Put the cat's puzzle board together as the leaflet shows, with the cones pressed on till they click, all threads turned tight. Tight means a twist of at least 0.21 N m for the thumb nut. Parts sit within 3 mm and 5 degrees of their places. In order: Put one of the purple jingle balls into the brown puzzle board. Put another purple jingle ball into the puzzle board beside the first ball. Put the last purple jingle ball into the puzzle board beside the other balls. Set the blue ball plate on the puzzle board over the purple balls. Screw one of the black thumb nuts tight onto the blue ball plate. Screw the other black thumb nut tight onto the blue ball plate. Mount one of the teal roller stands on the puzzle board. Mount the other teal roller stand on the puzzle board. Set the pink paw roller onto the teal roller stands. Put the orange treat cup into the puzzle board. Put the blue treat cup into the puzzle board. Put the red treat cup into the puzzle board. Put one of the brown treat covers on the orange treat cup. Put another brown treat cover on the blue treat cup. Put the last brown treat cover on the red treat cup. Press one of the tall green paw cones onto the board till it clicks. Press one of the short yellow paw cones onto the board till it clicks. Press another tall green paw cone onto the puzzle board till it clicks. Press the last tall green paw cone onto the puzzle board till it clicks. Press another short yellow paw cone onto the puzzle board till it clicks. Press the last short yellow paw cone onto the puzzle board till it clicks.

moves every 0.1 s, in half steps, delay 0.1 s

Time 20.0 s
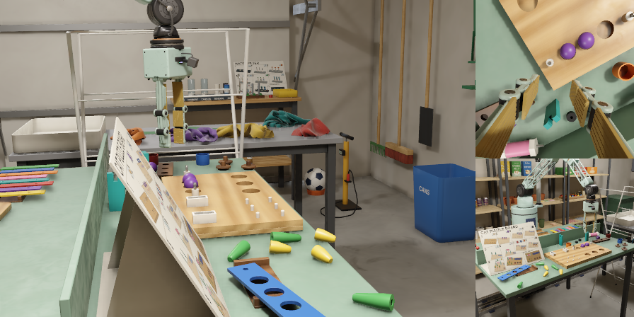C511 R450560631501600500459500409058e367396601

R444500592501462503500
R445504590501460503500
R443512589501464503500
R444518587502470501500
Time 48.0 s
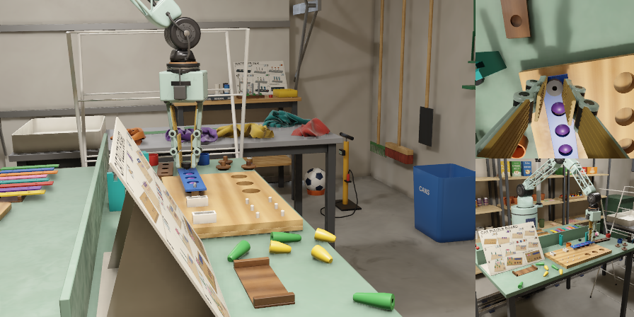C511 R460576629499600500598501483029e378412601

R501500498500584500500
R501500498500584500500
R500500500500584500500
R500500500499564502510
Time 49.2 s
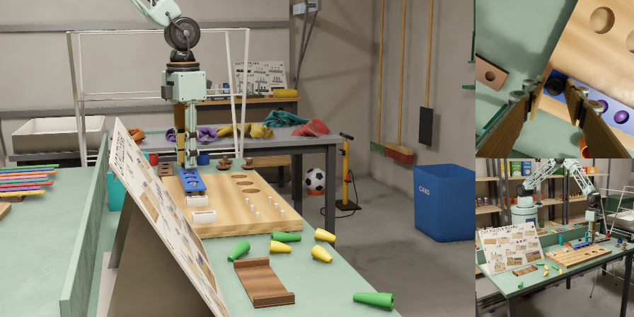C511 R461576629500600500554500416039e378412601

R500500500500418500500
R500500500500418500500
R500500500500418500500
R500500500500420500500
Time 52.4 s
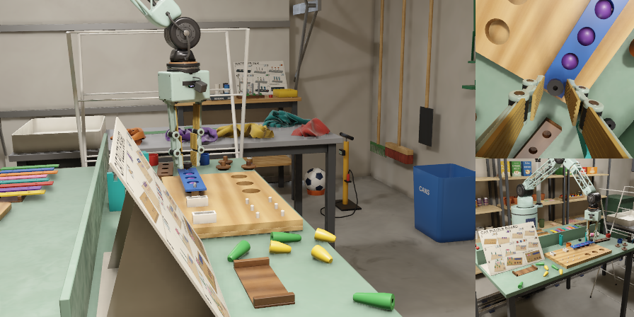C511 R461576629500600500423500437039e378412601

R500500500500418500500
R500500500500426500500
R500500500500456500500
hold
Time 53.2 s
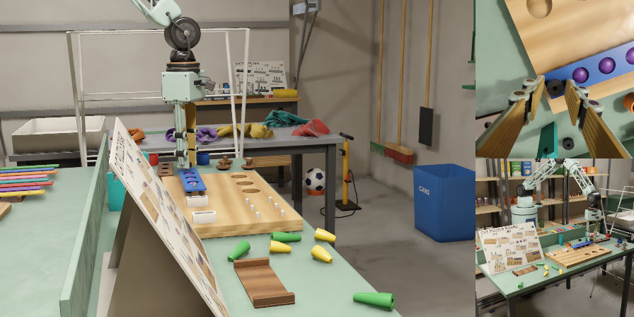C511 R461576629500600500470500405039e378412601

hold
hold
hold
R500500500500506500500
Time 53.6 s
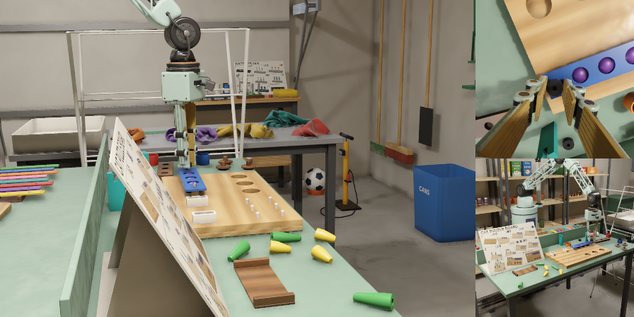C511 R461576629500600500470500405029e378412601

R500500500500536500500
R500500500500566500500
R499500502500580500500
R499500502500582500500
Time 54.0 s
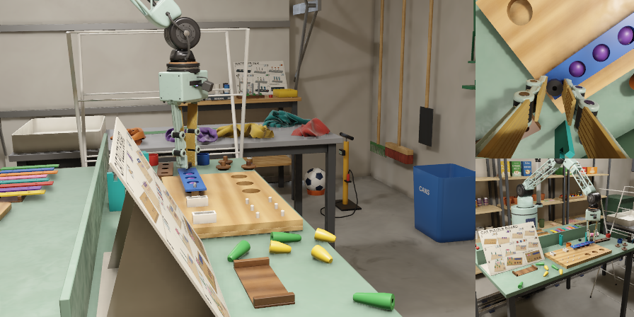C511 R461576629500600500441500419029e378412601

R501500503500582500500
R502500501500580500500
R501500503500580500500
R501500503500582500500
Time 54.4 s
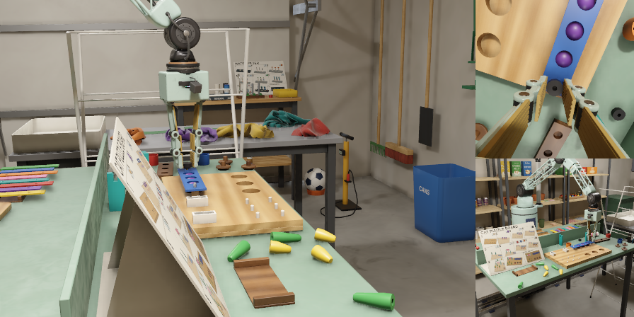C511 R460576629500600500406500467029e378412601

R501498503500582500500
R501498503502582501500
R501498503502580501500
R501498503500580500500
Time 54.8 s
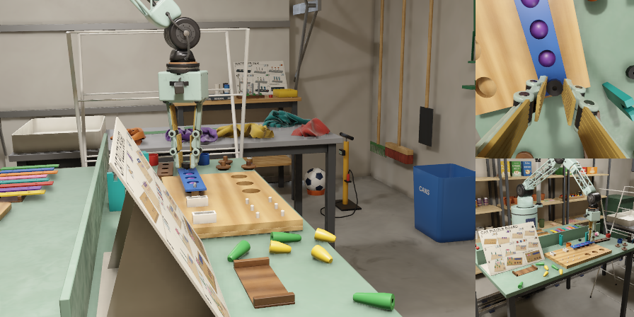C511 R460576629500600500404500527029e378412601

R503498503500574500500
R503498503500546500500
hold
hold
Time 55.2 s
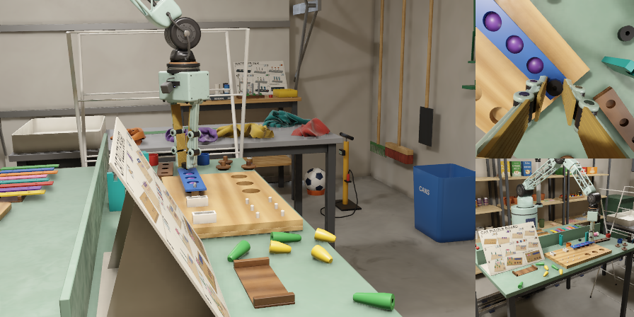C511 R460576629499600500424500565029e378412601

R504498502503504499500
R504498502501532498500
R504498502501562498500
R503498503500578500500
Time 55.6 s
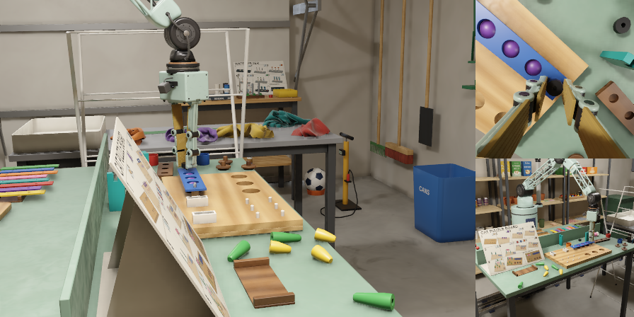C511 R460576629499600500435500576029e378412601

R504498502501582498500
R504498502501582498500
R504498502501580498500
R504498502500580500500
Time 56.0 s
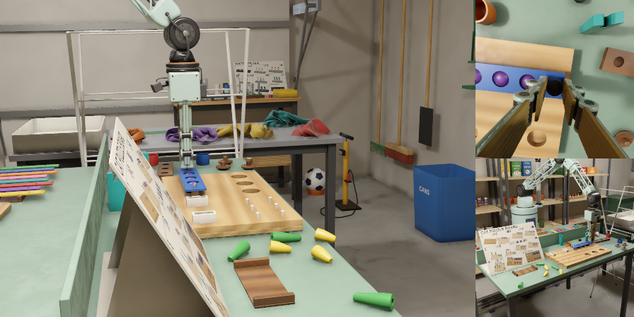C511 R460576629500600500490500599029e378412601

R504498502500582500500
R504498502500582500500
R504498502500580500500
R503498499500580500500
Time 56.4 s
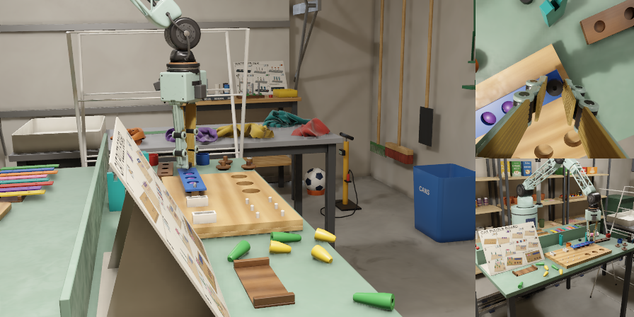C511 R460576629499600500548500588029e378412601

R503498499498582499500
R503498499498582499500
R502498501500582500500
R503498499500582500500
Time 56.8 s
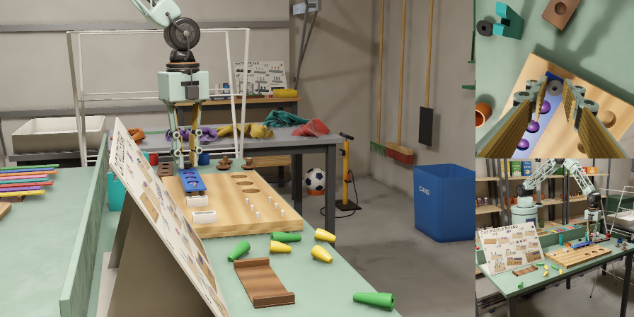C511 R460576629500600500589500545029e378412601

R503498499500580500500
R503498499498580499500
R503498499500582500500
R502498501500582500500
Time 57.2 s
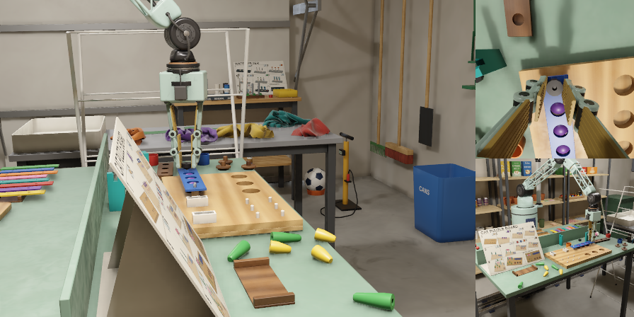C511 R460576629500600500599500486029e378412601

R503498499500580500500
R501498498500580500500
R501498498500582500500
R500498500500582500510
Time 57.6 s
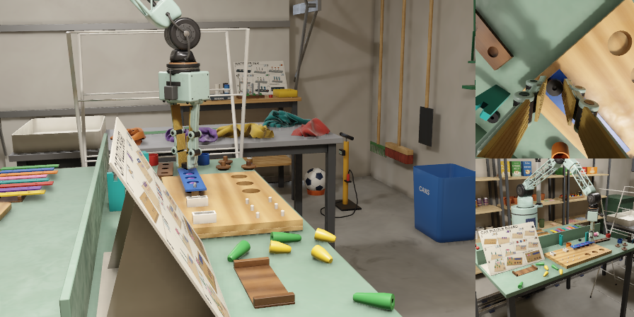C511 R460576629500600500574501432029e378412601

R500498500500560500500
R500498500500528500500
hold
hold
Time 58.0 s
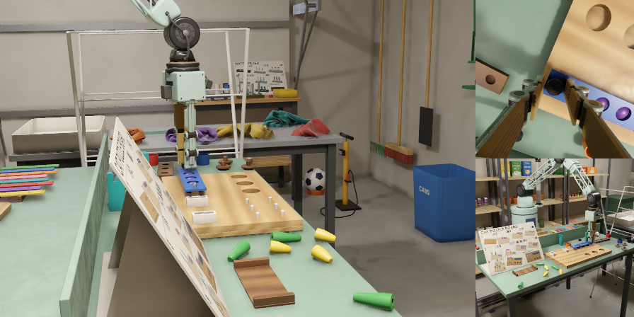C511 R461576629500600500545500411039e378412600

R500500500500478500500
R500500500500446500500
R500500500500424500500
R500500500500418500500
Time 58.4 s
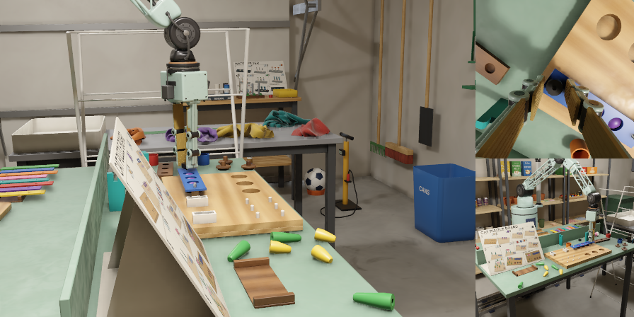C511 R461576629500600500567500425039e378412601

R500500500500418500500
R500500500500418500500
R500500500500418500500
R500500500500418500500
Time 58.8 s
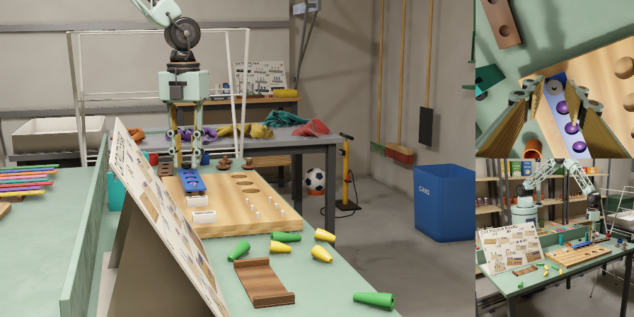C511 R461576629500600500597500477039e378412601

R500500500500420500500
R500500500500420500500
R500500500500420500500
R500500500500420500500
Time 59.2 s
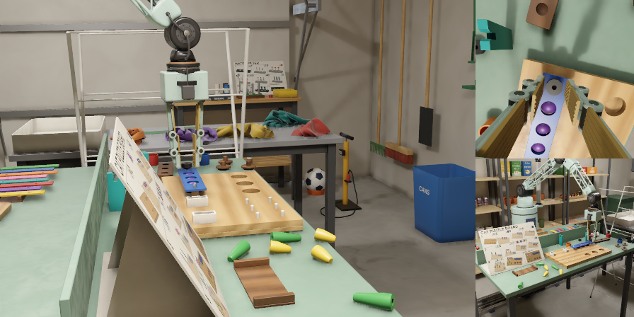C511 R461576629500600500593500536039e378412601

R500500500500418500500
R500500500500418500500
R500500500500418500500
R500500500502418501500
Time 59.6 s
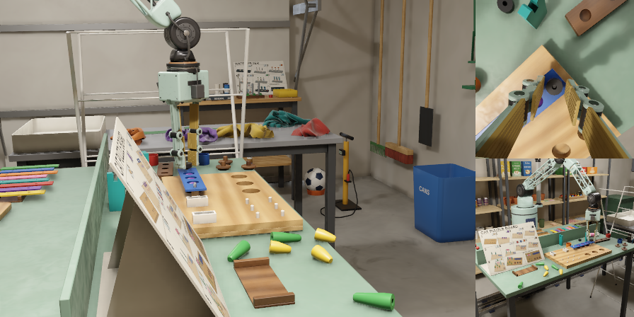C511 R461576629500600500556500583039e378412601

R500500500502420501500
R500500500500420500500
R500500500500420500500
R500500500500418500500
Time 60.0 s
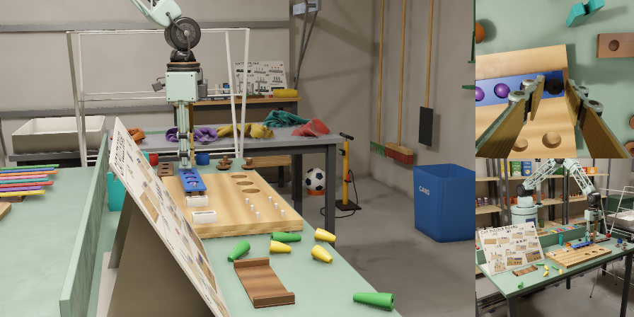C511 R460576629499600500499500600039e378412601

R501500498500418500500
R500500500501418498500
R500500500501420498500
R500498500500420500500
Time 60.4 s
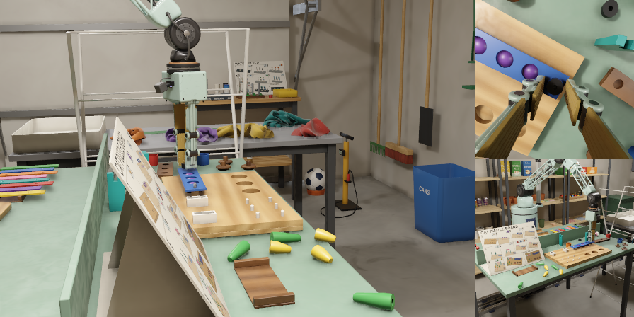C511 R461576629500600500442500582039e378412601

R500500500500418500500
R500500500500420500500
R500500500500420500500
R500500500500418500500
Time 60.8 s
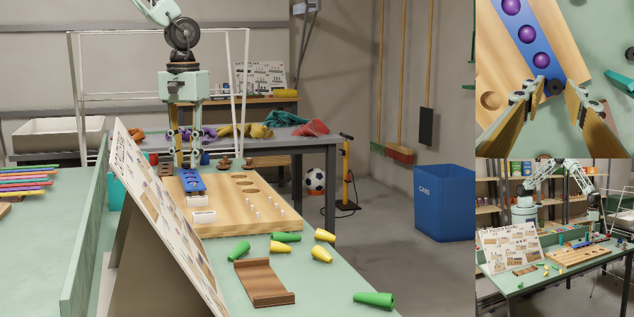C511 R461576629500600500406500535039e378412601

R500500500500418500500
R500500500500420500500
R500500500500420500500
R500500500500418500500
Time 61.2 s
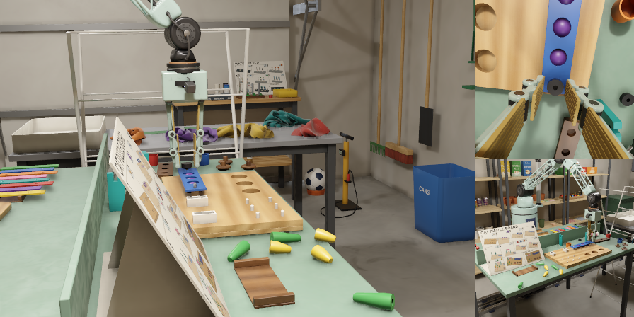C511 R461576629500600500403500475039e378412601

R500500500500418500500
R500500500500420500500
R500500500500420500500
R500500500503418499500
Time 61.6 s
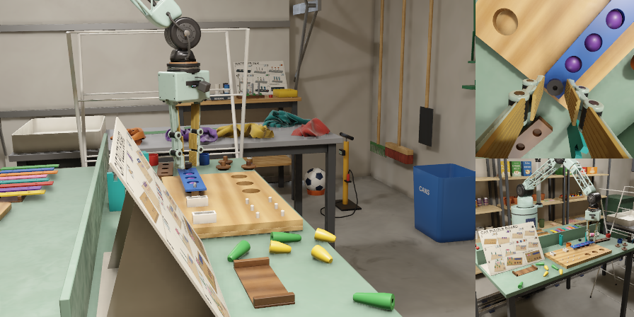C511 R461576629499600500434499424039e378412601

R500500500502430501500
R500500500500460500500
hold
hold
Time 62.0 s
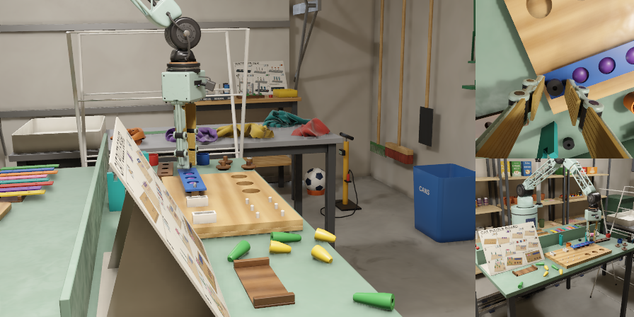C511 R461576629500600500470500405039e378412601

R500500500500500500461
R500500500500500500500
hold
hold
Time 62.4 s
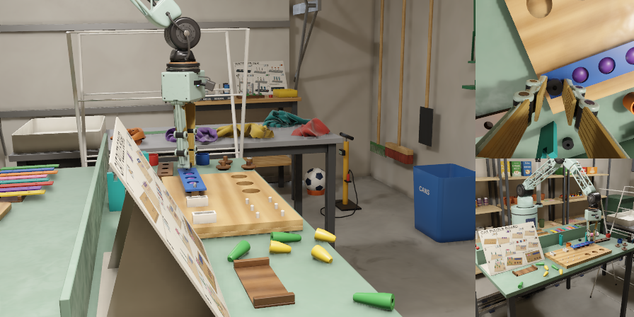C511 R460576629500600500470500405029e378412601

R502500501500510500500
R502500501500540500500
R502500501500568500500
R502500501500582500500
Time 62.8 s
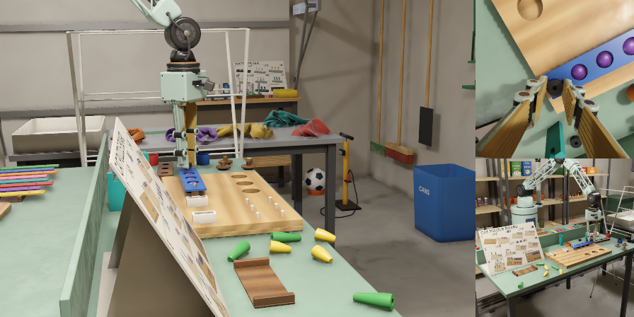C511 R460576629499600500453500412029e378412601

R502500501500584500500
R502500501500582500500
R502500501500582500500
R502500501500582500500
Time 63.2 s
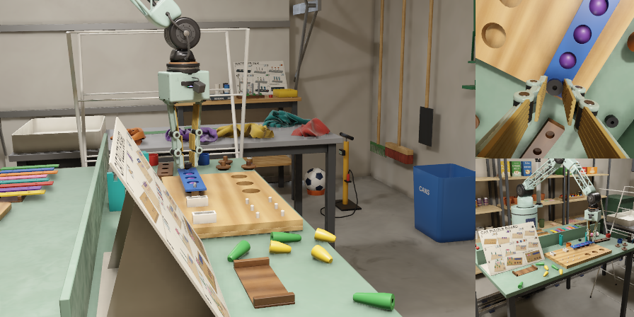C511 R460576629500600500411500454029e378412600

R502500501500584500500
R502498501500584500500
R501498503500582500500
R501498503500582500500
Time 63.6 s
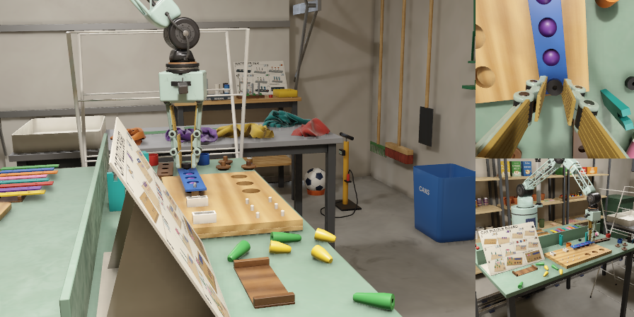C511 R460576629500600500401500513029e378412600

R502498501500582500500
R502498501500584500500
R502498501500584500500
R502498501500584500500
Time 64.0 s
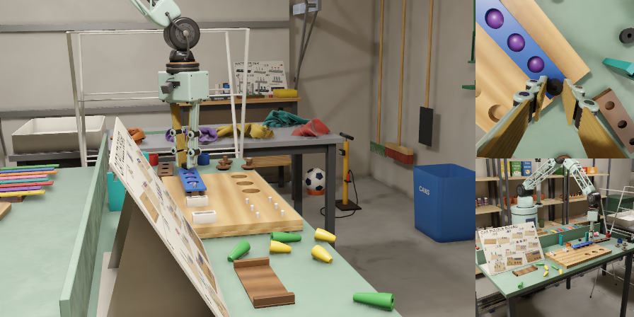C511 R460576629500600500426500567029e378412601

R502498501502582501500
R502498501500582500500
R502498501500582500500
R502498501500582500500
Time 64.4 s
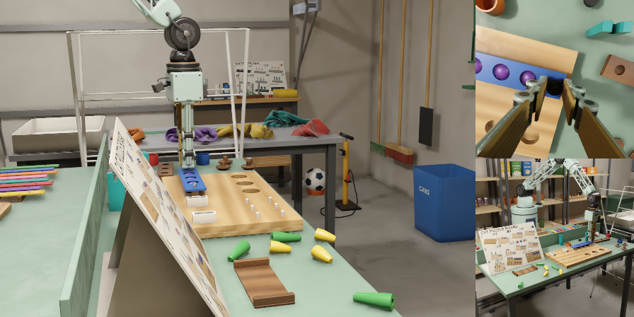C511 R460576629499600500477500597029e378412601

R502498501501582498500
R502498501500584500500
R502498501500584500500
R502498501500582500500
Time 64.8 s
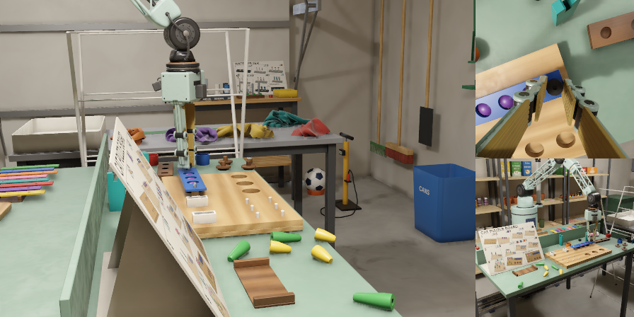C511 R460576629499600500537500593029e378412601

R502498501500582500500
R502498501500582500500
R502498501500582500500
R502498501498582499500
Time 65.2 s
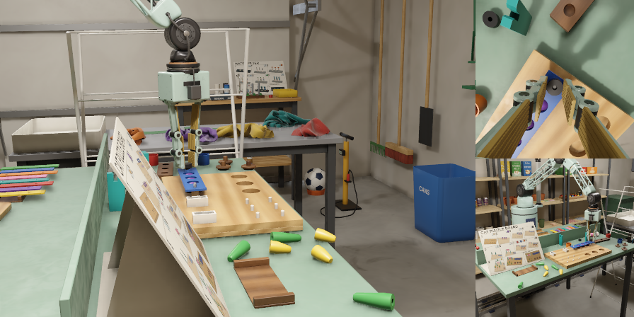C511 R460576629499600501583500556029e378412600

R502498501500582500500
R502498501500560500500
R502498501502530501500
hold
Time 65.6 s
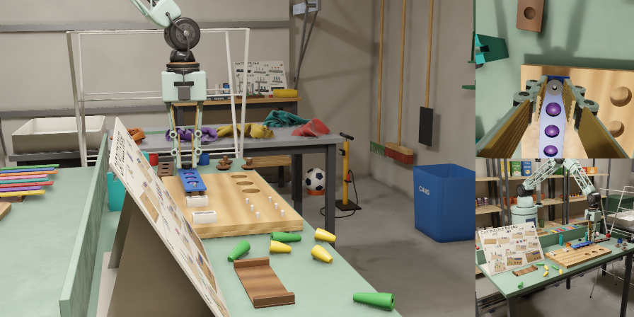C511 R460576629500600500600500510029e378412601

R503498499500500500500
hold
hold
R502498501500520500500
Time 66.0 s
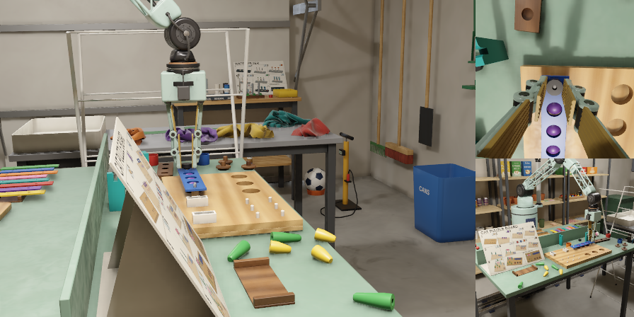C511 R460576629499600500600501508029e378412601

R502498501500552500500
R502498501500574500500
R502498501500582500500
R502498501500582500500
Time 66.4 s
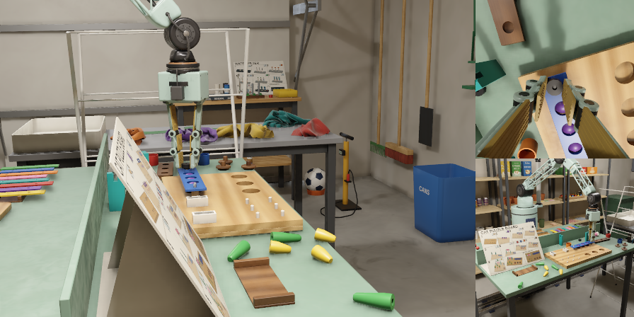C511 R460576629500600500595500469029e378412601

R502498501500582500500
R502498501500582500500
R502498501500580500510
R502498501500554500500
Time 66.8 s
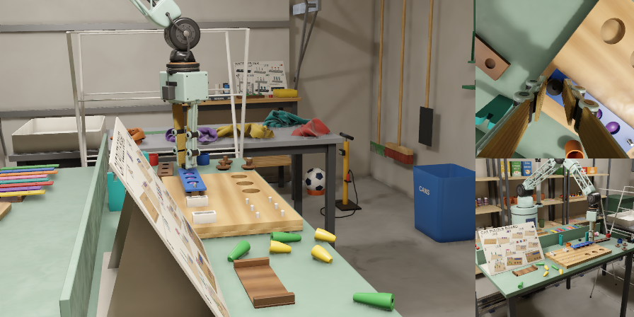C511 R460576629500600500560500420029e378412601

R502498501500522500500
hold
R498500499500498500500
R498500499500472500500
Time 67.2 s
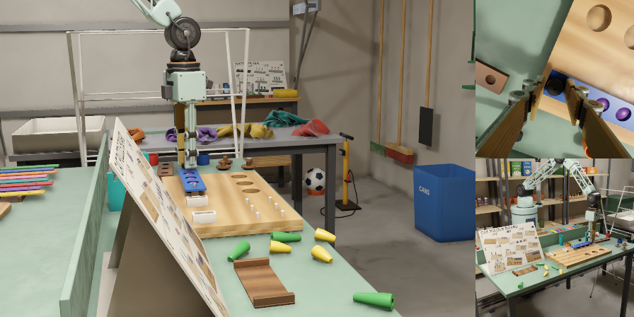C511 R461576629500600500546500411039e378412601

R500500500500440500500
R500500500500422500500
R500500500500418500500
R500500500500418500500
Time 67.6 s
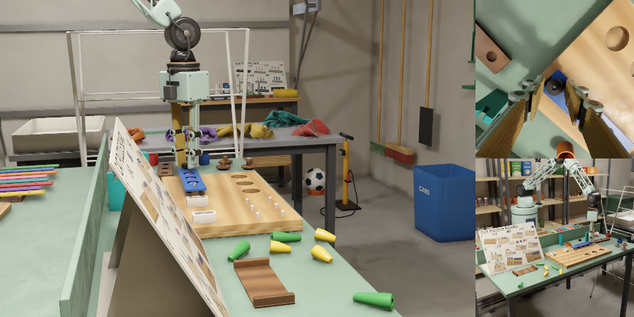C511 R461576629500600500579500439039e378412601

R500500500500420500500
R500500500500418500500
R500500500500418500500
R500500500500418500500
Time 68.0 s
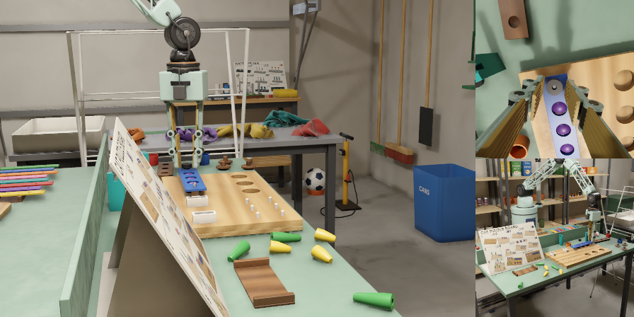C511 R461576629500600500600500495039e378412601

R500500500500420500500
R500498500502420501500
R500500500502418501500
R501502498500420500500
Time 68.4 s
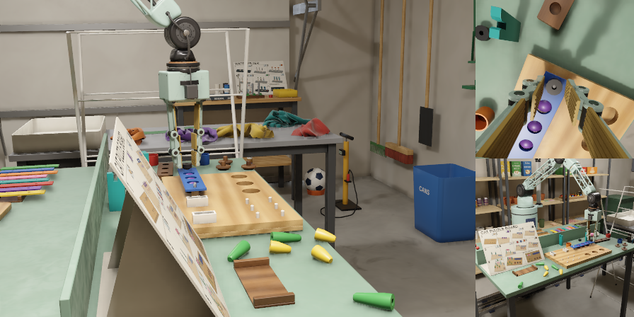C511 R461576629500600500585500553039e378412601

R500500500500420500500
R500500500500418500500
R500500500500418500500
R500500500500420500500
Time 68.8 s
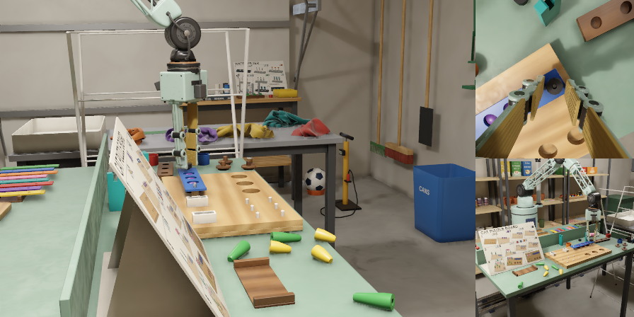C511 R461576629499600500540500592039e378412601

R500500500501420498500
R500500500501418498500
R500500500500418500500
R500500500500420500500
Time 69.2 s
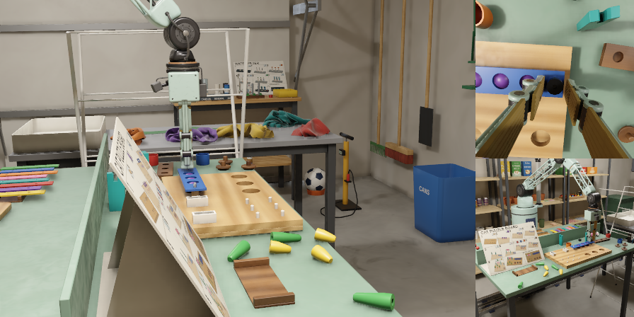C511 R461576629500600500481500598039e378412601

R500500500500420500500
R500498500500418500500
R500500500500418500500
R500502500500420500500
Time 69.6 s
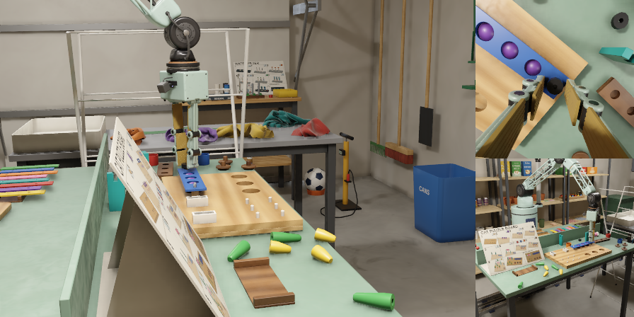C511 R461576629500600500428500570039e378412601

R500500500500420500500
R500500500500418500500
R500500500500418500500
R500500500500420500500
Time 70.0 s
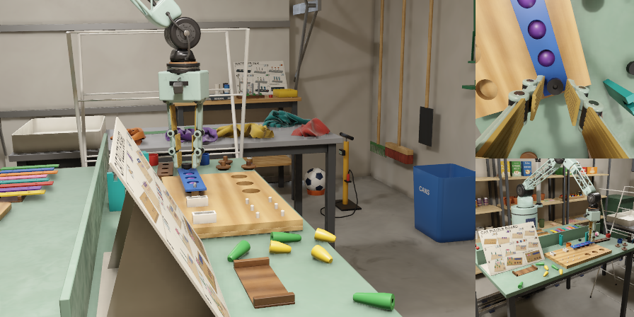C511 R461576629500600500401500517039e378412601

R500500500500420500500
R500500500500420500500
R500500500500418500500
R500500500500418500500
